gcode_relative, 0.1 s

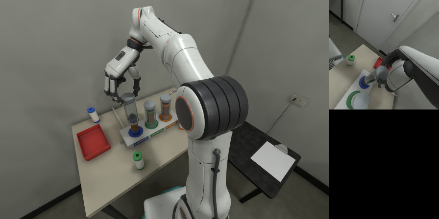R 497 166 287, 0 0 -100, -37 93 0, 52, tips 20 30 176, 34 104 178, 8 103 178, -14 61 80, -31 60 72. Camera 22 134 609, 72 -21 -67, -28 -96 0

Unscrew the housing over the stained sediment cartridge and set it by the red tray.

G91 G1 X-0.5 Y0.9 Z21.2 A0.0 B0.0 C-1.7 S37.5
